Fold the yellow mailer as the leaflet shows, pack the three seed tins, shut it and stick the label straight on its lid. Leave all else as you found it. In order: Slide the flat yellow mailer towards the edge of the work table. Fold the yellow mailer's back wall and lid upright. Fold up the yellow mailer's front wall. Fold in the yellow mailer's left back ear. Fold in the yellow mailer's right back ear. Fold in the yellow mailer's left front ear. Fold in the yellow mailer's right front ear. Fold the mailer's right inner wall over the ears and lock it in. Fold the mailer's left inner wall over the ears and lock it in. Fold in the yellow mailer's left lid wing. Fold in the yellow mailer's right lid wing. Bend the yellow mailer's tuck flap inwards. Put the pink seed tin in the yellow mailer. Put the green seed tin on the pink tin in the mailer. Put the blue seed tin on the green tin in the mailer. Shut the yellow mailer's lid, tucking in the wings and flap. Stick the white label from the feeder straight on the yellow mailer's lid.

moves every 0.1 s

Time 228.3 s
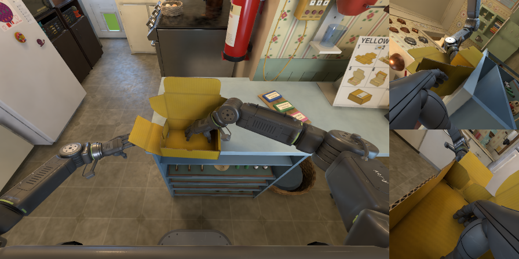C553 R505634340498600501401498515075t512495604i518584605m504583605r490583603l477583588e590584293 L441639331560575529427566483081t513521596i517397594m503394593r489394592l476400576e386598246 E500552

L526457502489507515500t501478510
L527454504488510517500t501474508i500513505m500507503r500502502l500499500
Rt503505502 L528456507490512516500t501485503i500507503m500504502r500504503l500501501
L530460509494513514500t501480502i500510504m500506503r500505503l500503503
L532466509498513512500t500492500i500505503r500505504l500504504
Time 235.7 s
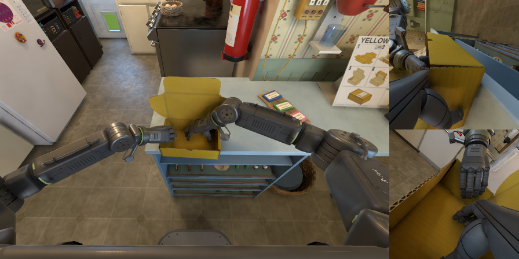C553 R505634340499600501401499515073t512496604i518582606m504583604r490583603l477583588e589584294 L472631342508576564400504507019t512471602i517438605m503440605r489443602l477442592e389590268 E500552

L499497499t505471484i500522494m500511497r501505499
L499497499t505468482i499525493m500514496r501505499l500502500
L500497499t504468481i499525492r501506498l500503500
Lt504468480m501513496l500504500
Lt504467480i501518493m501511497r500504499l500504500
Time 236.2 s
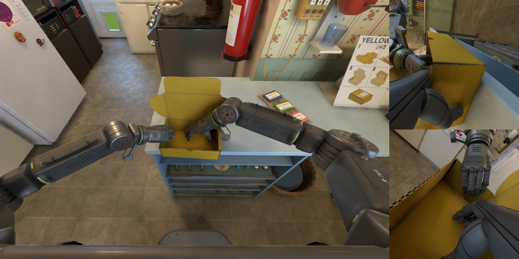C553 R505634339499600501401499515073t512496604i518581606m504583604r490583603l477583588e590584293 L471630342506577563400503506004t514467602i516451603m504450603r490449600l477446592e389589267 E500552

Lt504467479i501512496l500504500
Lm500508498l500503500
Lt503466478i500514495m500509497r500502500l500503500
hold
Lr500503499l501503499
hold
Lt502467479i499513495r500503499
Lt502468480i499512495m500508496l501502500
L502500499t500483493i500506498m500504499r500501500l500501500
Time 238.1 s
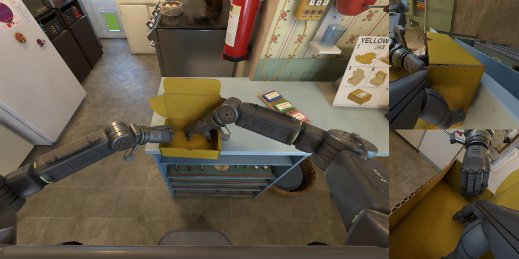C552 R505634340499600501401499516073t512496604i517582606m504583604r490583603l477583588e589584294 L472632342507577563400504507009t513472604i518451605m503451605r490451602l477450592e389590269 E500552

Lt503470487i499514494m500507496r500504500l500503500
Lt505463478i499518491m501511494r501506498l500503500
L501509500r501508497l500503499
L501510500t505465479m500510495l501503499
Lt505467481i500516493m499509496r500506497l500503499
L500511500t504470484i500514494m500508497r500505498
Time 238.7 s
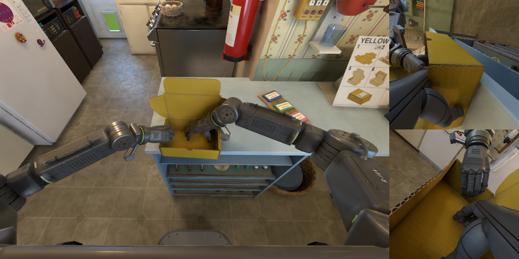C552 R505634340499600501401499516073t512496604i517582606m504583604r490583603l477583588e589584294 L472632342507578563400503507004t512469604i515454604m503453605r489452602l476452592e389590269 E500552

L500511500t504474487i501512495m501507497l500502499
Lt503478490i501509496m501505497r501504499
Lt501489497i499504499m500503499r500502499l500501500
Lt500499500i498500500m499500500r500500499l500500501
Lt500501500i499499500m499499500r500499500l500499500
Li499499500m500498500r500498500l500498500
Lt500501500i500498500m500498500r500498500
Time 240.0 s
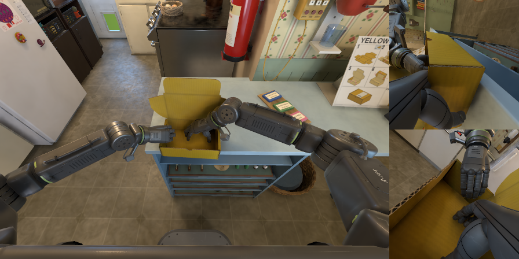C552 R505634340499600501401499516073t512496604i517582606m504583604r490583603l477583588e589584294 L472632342507578562400503507015t512475604i516448605m503447605r489445603l476444592e389590269 E500552

L501499500t500503501i501495501m500496501r500497500l500497500
L502495500t500506501i501492501m501493501r501494500l500494500
L502492500t500505500m501495500l500495500
L502492499t500504500i501496500
L502495499
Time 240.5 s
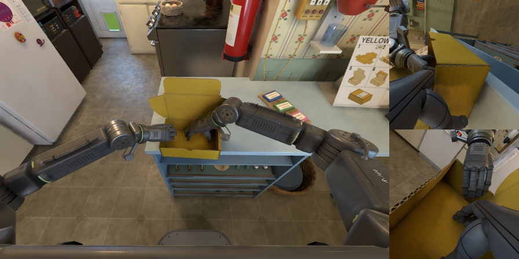C553 R505634340499600501401499515073t512496604i517581606m504583604r490583603l477583588e589584293 L472629342507577564400503507031t512482604i517439605m504439605r490439603l476437592e389589268 E500552

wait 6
L502502499
hold
hold
hold
L501492499492499500500t500501500i500499500m500499500r500498500l500499500
L500482499484499501500
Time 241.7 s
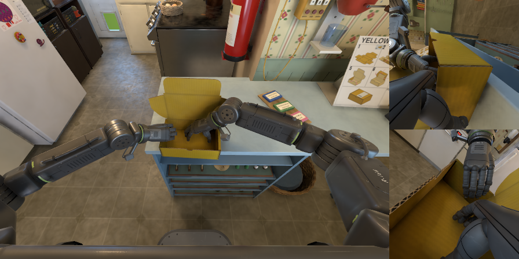C553 R505634340499600501401499515073t512496604i517581606m504583604r490583603l477583588e589584293 L472629342507577563400503507032t512483604i518439605m504439605r490438603l476437592e389589268 E500552

L500473500478499501500i500499500
L500469499475500501500t501502500i500498500m500498500r500498500l500497500
L500468498474499500500t501506500i500494500m500494500r500495500l500494500
L499469497474498499500t500505500
L497470497474496498500
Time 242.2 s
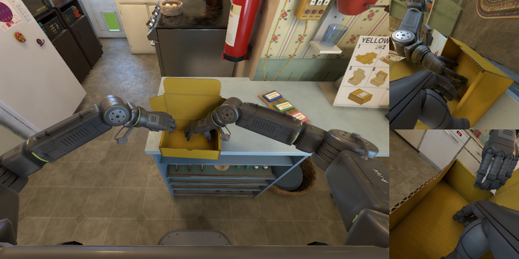C553 R505634340499600501401499515073t512496604i517581606m504583604r490583603l477583588e589584293 L472618341506593537400504504042t513488604i518433605m504433605r490433603l477431592e391583277 E500552

L494473496475495497500t500502500
L478479497479493493500t500507500i500494500m500494500r500494500l500494499
L459485497485491488500t500512500i500489500m500489500r500488500l500490498
L444490497490489485500t500516500i500484500m500484500r500484499l500487496
L436493497493489483500t500514499m500486500r500486499l500489495
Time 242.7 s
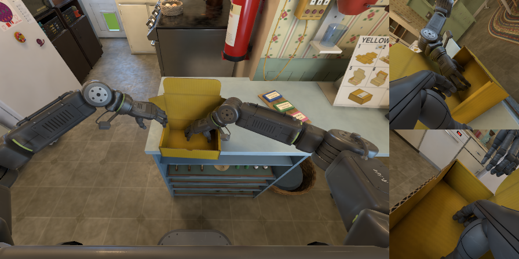C553 R505634340499600501401499515073t512496604i517581606m504583604r490583603l477583588e589584293 L462610339514598512401515493067t512500605i518421606m504421606r490421603l476420590e387579274 E500552

L434495498494489483500i500492499e478491467
L437496501495489483500
L453497513496491486500
L474500528498493488500
L494502543500496490500
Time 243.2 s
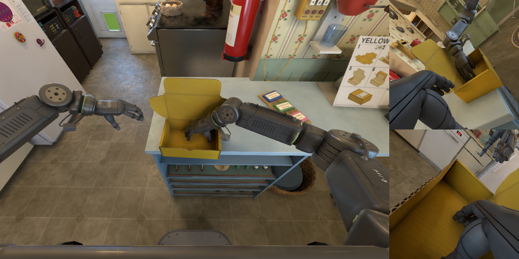C553 R505634340499600501401499515073t512496604i517581606m504583604r490583603l477583588e590584293 L442607342533594509408534479081t512508604i518413605m504413605r490412602l477415587e380575264 E500552

L509504552501498492500
L518504552
L526504546
L535505532
L541506517
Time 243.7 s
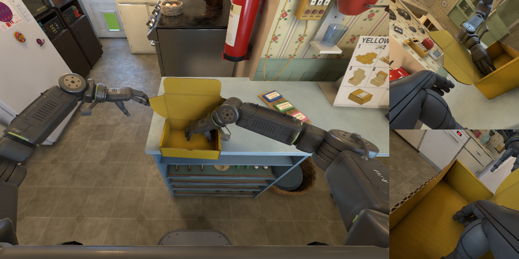C553 R505634340499600501401499515073t512496604i517581606m504583604r490583603l477583588e590584293 L447608360540591509412541478081t512508604i518413605m504413605r490412602l477415587e392582278 E500552

L530506497e515505514
L514505480
L501504468
L499504462
L505504461500499501500
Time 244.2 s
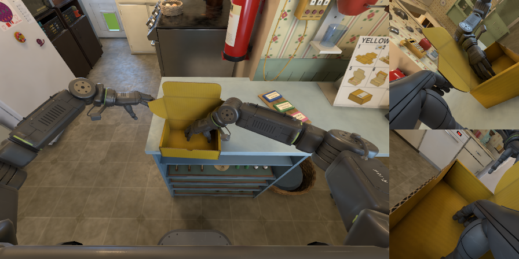C553 R505634340499600501401499515073t512496604i517581606m504583604r490583603l477583588e590584293 L454610354539592510411540478081t512508604i517412605m504413605r490412602l477415587e390583275 E500552

L513503462499497502500i500501500
L522501466498494504500
L530500470498490505500
L534500477498486505500
L534500483499482503500i503499500
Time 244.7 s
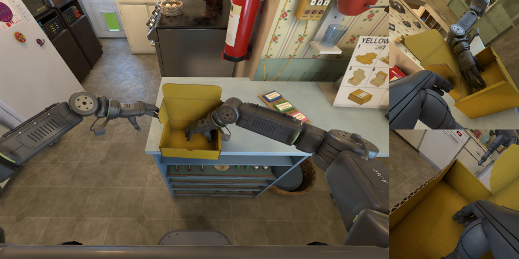C553 R505634340499600501401499515073t512496604i517581606m504583604r490583603l477583588e590584293 L461611342533594512412535468081t512509604i515415605m504413605r490412602l477415587e384580267 E500552

L531500489499479502500i504498500
L526500492500479500500e504500508
L519499494500484499500i503498499
hold
Li499499500
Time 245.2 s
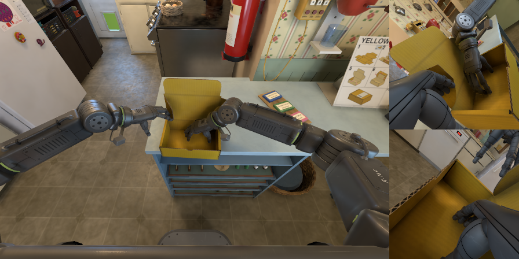C553 R505634340499600501401499515073t512496604i517581606m504583604r490583603l477583588e590584293 L469610339528594519422534448081t512509604i520413605m503415606r490412602l477414587e383578267 E500552

Lm501497499
Li498500500
L501501500500501500500
L495502501500506501500m500497499
L486502502500511501500
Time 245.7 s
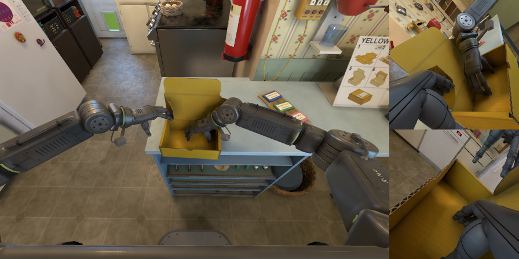C553 R505634340499600501401499515073t512496604i517581606m504583604r490583603l477583588e590584293 L469610339529594519422534448081t512509604i518413605m503414605r490412602l477414587e383578267 E500552

L475502504500514501500
L467501504500514500500t500497501i500502501m500501500r500502500l500501501
L464499494498509503500m500503501
L464498481497503507500
L473498468495499511500i500501500m500502500
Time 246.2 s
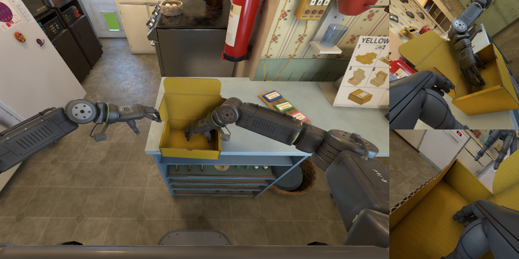C553 R505634340499600501401499515073t512496604i517581606m504583604r490583603l477583588e590584293 L458610338528595513414531460079t513506605i518415606m504414605r490414602l477415588e380574263 E500552

R502509498 L484499460494497513500m500501500
R502503498 L498500455493496514500
R502493497t501501501 L508501455492496514500
R504476491500504500500t501500501m499501501r500501500 L510501466494496510500
R506458483500508501500t500498500i500503499m499501500r500502500l500502499 L510500479496498507500
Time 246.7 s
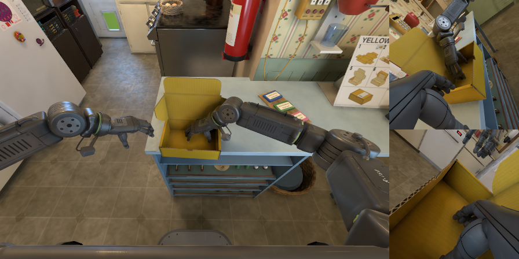C553 R505632339499600500401499516074t513496605i517583606m503583605r490584603l477583588e590583292 L455610322512599506412513454078t513506605i518416606m504415605r490414602l477415588e375566255 E500552

R508444476501511502500t500497499i500503499m500502500r500503500 L524500489497499505500
R512442473501512503500t500496499i500504499m500503500r500503500l500503498 L542501493497500505500
R523451476501510505500l500502499 L558502497497500506500
R537463480501508506500m500502500 L565502500497500507500e545534567
R551476483501505508500 L565503507497500506500
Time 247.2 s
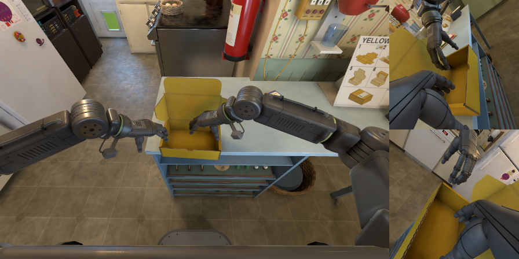C553 R511613331495600503405494529080t513491604i517587605m503587605r490587603l477586587e602576287 L469610320504600502412504453078t513506605i518416606m504415605r490414602l477415588e383574268 E500552

R560485485502504509500e545487456 L562504515498500505500
R565491486503503510500e544486450 L558507524
R568493488503502510500 L552512531
R569496493503502511500 L539526532
R569497500504503512500 L524541530
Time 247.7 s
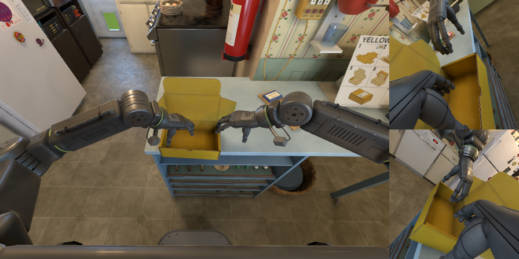C553 R534608326482598507407481533080t513491604i517587605m503587605r490587603l477586587e620569265 L489613329499600499412499453078t513506605i518416606m504415605r490414602l477415588e401582287 E500552

R568499507505504513500 L512553528
R564500514505504513500 L505558526
R545502526504503511500 L502552519
R523503537504502509500 L500542512
R505504546503501507500 L499528506
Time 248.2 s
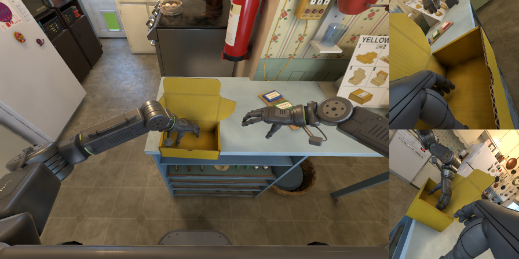C553 R554607333467594513413465535080t513491604i517587605m503587605r490587603l477586587e625566253 L493632338500600499412499453078t512506605i518416606m504415605r490414602l477415588e408590288 E500552

R494504549503500506500e473529549
R489503551
R487503549501500503500
R489502536 Li500499500
R492501521
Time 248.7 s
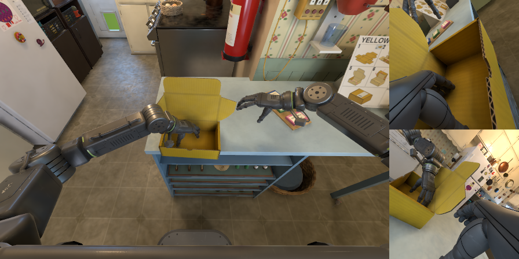C553 R552608352461591515415459534080t513491604i517587605m503587605r490587603l477586587e617574268 L494634339501600501412501453078t513506605i518416606m504416604r490414602l478416588e408591288 E500552

Lm499499502l498499500
L498508499m498499502
Li500500499
Lm498498502
Ll498498499
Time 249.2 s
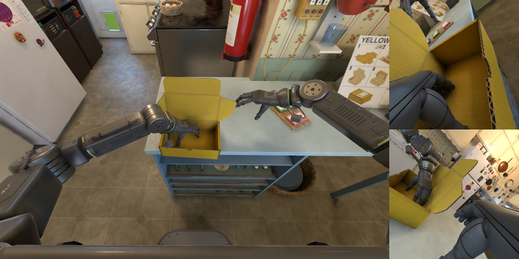C553 R551608354462591515415459534080t513491604i517587605m503587605r490587603l477586587e616575271 L494634339501600501412502453078t513506604i518416605m504416605r490414602l477416588e408591288 E500552

hold
R500501500 Li500500501
Ll497498499
Lm498497502
R500501500 Li500501500l497497499
hold
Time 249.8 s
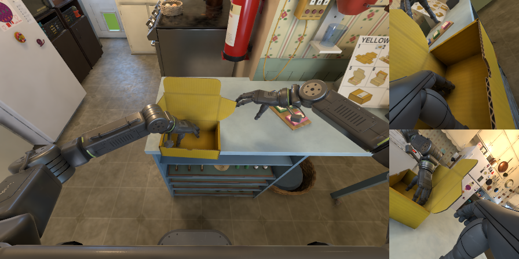C553 R551608355462591515415459534080t513491604i517587605m503587605r490587603l477586587e615575271 L494634339502600501412502453078t512506605i518416606m504416605r490414602l477416588e408591288 E500552

hold
hold
R484504503501501500500 Lm498497501
R472506503501502499500 Lm498496501
R473507493
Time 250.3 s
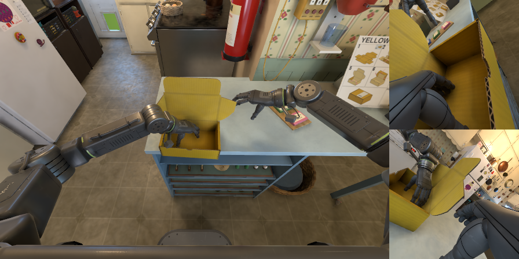C553 R546609356462591516416459534080t513491604i517587605m503587605r490587603l477586587e614576272 L494634339502600501412502453078t512506605i518416605m504416606r490414602l477416588e408591288 E500552

R486505479 Ll498498499
R496505467500501500500
R498504462e511495484
R491504462499502499500 Lt501500499m497496500l498499499
R483503465498503497500
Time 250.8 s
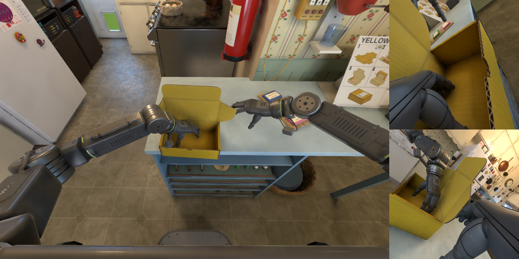C553 R542611344464592517416460536080t513491604i516587605m503587605r490587603l477586587e618574266 L494634339502600501412502453078t512506604i518416605m503416605r490414602l477416588e408591288 E500552

R474502469497506496500i501500500
R468501475497509495500 Lt501499500l497497499
R464500482498514496500 Ll497498499
R464500487498518497500i503502500 Lt501499501
R467499492499521499500i504502500 Lm498496501l497500500
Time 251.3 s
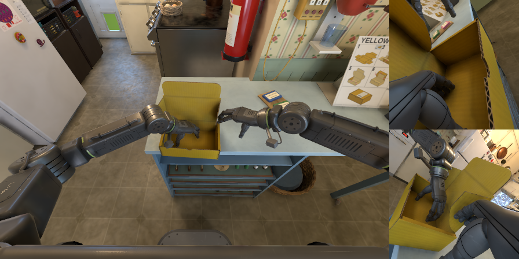C553 R531611336472594518421466551080t513491604i517585605m503587605r490587603l477586587e620571266 L494634339501600501411502454078t512506604i518416605m503416605r490414602l477416587e408591288 E500552

R473499495500521500500i504503499
R481499498501517501500 Ll498502501
R489499499m501501500
Ri499502499 Lt501499501l499504502
Ri498502499
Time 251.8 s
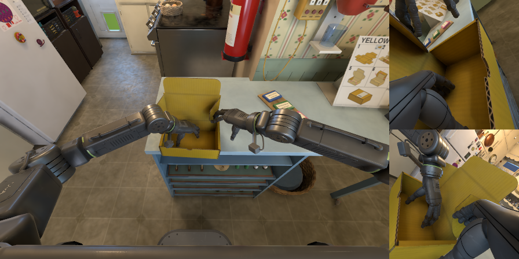C553 R526610335475594524431465564080t513491604i519584606m503585606r490587603l477586587e617575268 L494634340501600501412502453078t513506605i518416605m503416605r490414602l475419589e408591288 E500552

Rm501504499 Lm498495502l501502501
R500502500500499499500 Ll502498500
R506502499500494499500
R514503499500488499500m501504499 L498509499t501500500l501498499
R526502500500486500500i500504499 Lm499495500l500497499
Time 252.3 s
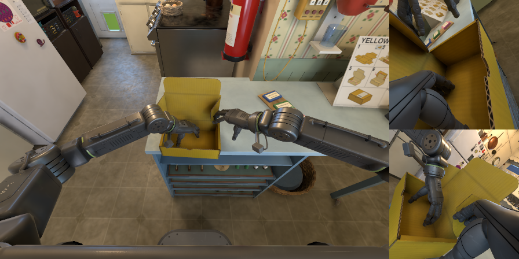C553 R528611335474594522427466559080t513491604i518583606m504588605r490587603l477586587e618574268 L494634340502600501412502453077t513505605i518416605m503415606r490414602l477418589e408591288 E500552

R536499502499487500500t500505500i500502499m501498500r500498500l500498501
R546487502497494497500t500506501i500499500m500494501r500496500l500496502
R550472500495501494500t500506501i500495500m499491501r500494500l500495503
R539456499494507492500t500506500i500491500m499489500r500490500l500495502 Lt501501500m498496501
R524445499495511492500t500504500i500497500m500496500r500496500l500498501
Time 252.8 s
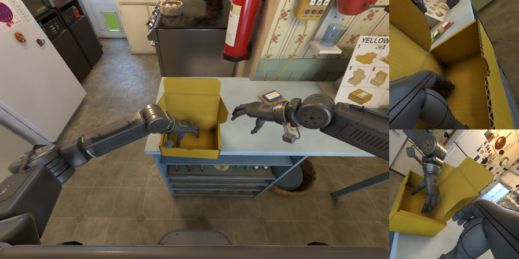C553 R544602335478596517423473557064t513500605i517577606m503577605r490578603l477579590e624563260 L493634339501600501412502453078t513506605i518416605m504415605r490414602l477416588e408591288 E500552

R506437501496514493500t500503500i500498500m500496500r500496500l500496502
R493432502497515494500t500504500i500497500m500495500r500496500l500496501e490483527
R483432503497516495500i500495500e483482539
R474434504497517496500t500503500i500498500m500495500r500496500l500496501e477480548 Le508500505
R462442506497518497500t500503500i500498500r500496500 Lt500501500
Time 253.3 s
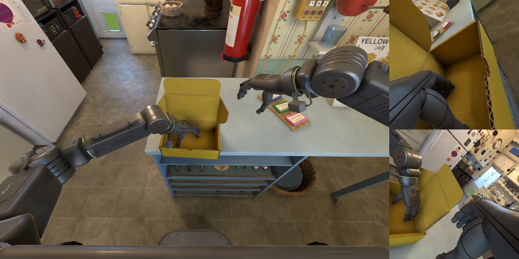C553 R540578336489598515434481573055t513505605i517574606m503571605r490573603l477574592e622556266 L494635340502600501412502453078t513506605i518416605m503415605r490414602l477416588e408591288 E500552

R452451509497519498500t500506500i500495500m500496500r500494500l500495500
R448464514496520499500t500511500i500491500m500491500r500490500l500491500e450474565
R451476521494521501500t500511500i500491500m500495500r500490500l500490500e450468556
R457488528492522503500t500509500i500491500m500495500r500495499l500496500e451465546
R464496533491523505500t500503500m500496500r500497499l500497500e453466537 Lt500501499
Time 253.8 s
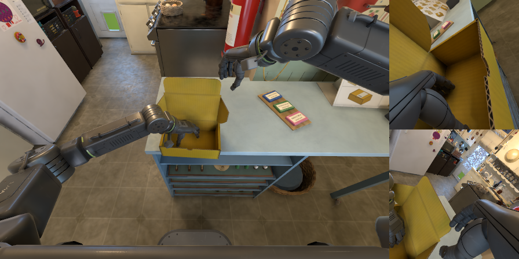C553 R522565343492599509456488589032t513517605i517562606m503563605r490562602l477563592e607545287 L494634339502600501412502453078t513505605i518416605m503415605r490414602l477416588e408591288 E500552

R468502537490523506500t500504499i500496499m500497499r500499500e453469532
R472505537491522506500t501515496i500491498m500494499e456472526 Lt500502499
R480505529494517505500t500501500i500500499m500499500e464481520
R489504517497510503500
Ri500504501
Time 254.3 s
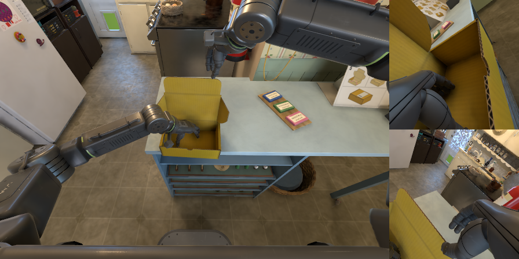C553 R513565354488599502478495598025t513521604i517559605m503560605r490561602l477562592e594533295 L494634339502600501412502453078t513506604i518416605m504415605r490414602l477416588e408591288 E500552

Lt500501500m498497500
hold
hold
R501509499499500501500t500501500i500499500m500499500r500498500l500499500 Lm498497501
R501517499498499501500
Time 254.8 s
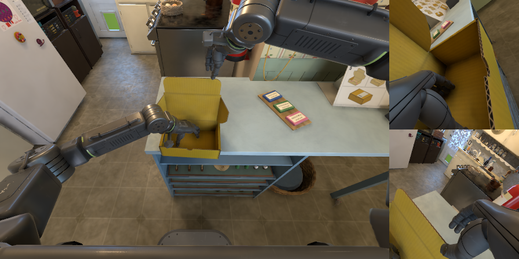C553 R513566355487599502479495598027t513520605i517559605m503560605r490560602l477561592e593533296 L494634339501600501412502453079t513506604i518416605m503415605r490414602l477416588e408591288 E500552

R501525499
R501529499t500503500i500497500m500498500r500497500l500498500
R500523499t500505500i500495500m500495500r500495500l500495500
R500515499501500500500t500505500i500495500r500495500
R499507500t500505500i500494500m500495500r500495500l500495500 Lm498497502
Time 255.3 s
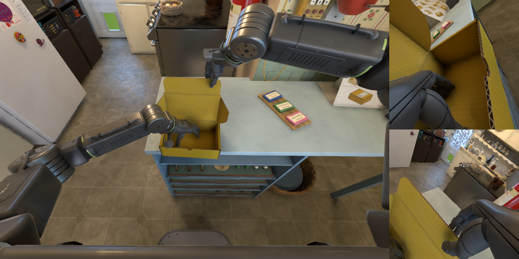C553 R513574355486599501478496598016t513525605i517554605m503555605r490554602l477557592e594537296 L494634339501600501412502453079t513506604i518416605m503415605r490414602l477416588e408591288 E500552

R499504500502500500500t500505500i500494500m500495500r500495500l500495500
R499502500502500500500t500505500i500494500m500495500r500495500l500495500
R499502500502500500500t499505500i500494500m500495500r500494500l500495500 Lm498498501
R499501500502500500500t499505500i500494500m500495500r500494500l500494500
R499501500503500500500t500505500i500494500m500495500r500494500l500494500 Lt501500500
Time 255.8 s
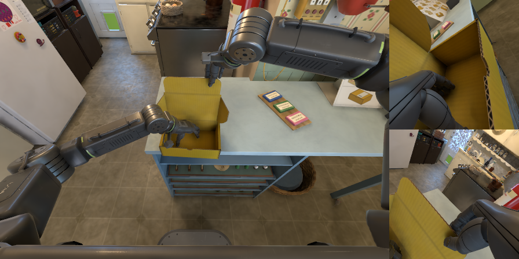C553 R513575355487599504478493597003t512531605i518546606m503547605r490545603l477548592e594538297 L494634339502600501412502453079t513506604i518416605m503415605r490414602l477416588e408591288 E500552

R499501499506500500500t500500499i500498499m500495500l500494500
R499502498509500499500t501510497i500493498m500498499r500495500l500494500
R500503496512500499500t503527488i499486494m500496497
R500502495513500499500t506540476i498480489m501493495
R499502494514500499500t506541472i497476486m501492495e500505501
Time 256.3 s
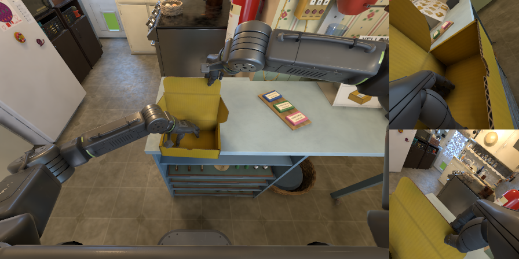C553 R512575355488598517479481596000t514535604i518546606m504543604r490540603l477541592e595539296 L494634339502600501412502453078t513506604i518416605m503415605r490414602l477416588e408591288 E500552

R499502494514499499500t505538474i496473485m501492495r500499499l500499500 Lt501499500
R498502493514499499500t505537475m500491495r500498499
R498502492514499499500i497472484 Lm499498501
R498503492514500499500t504537475i497472485m497490495r500499500 Lt501498501
R498504492514500499500r501495497 Lt501497501
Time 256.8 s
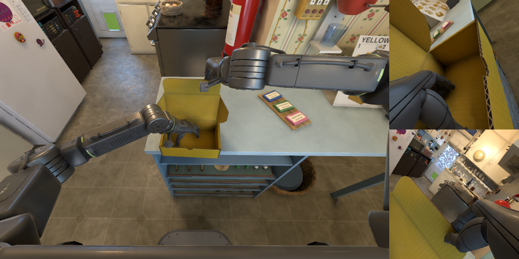C553 R512575353489593534478464591000t514535604i518545606m507543604r489539602l477541592e596540295 L494634339502600501412502453078t513506604i518416605m502415605r490414602l477416588e408591288 E500552

R498505492514500499500 Lt501496501m500499501
R498506492514500499500
R498507492514500499500
R498509492514500499500
R498510493514500499500m498490494
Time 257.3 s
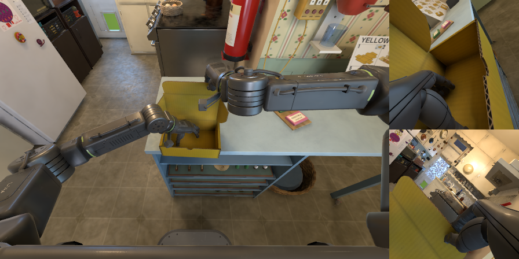C553 R512575351491586551477449583000t514535604i518545606m506542604r489538601l477541592e597544296 L493634340501600501412502453078t513505604i518416605m503414605r490414602l477416588e408591288 E500552

R498511493514500499500e498516504
R499513494514500499500e496517504 Lm501500502
R499515494514500499500t504537475i497472484m503493495r502495498e497517504
R499516494514500499500 Lm501501502
R499517495514500499500
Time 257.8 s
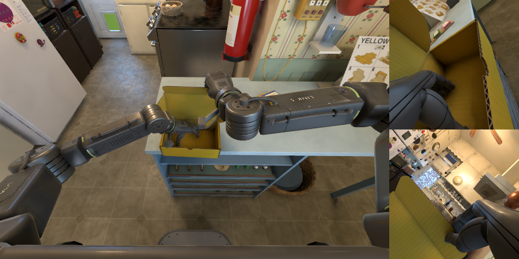C553 R512578349492575566477434571000t514536604i518546606m506543603r490539602l477541592e597549296 L493634340501600502412502453077t513505604i518416605m503414605r490414602l477416588e408591289 E500552

R498518495514499499500t505537474i497473485r501495497
R498520495514499499500e496540500 Lm501501501
R498520495513500499500e499553496
R498521495513500499500e500559492
R498520495513500498500e499555490 Lm501501501
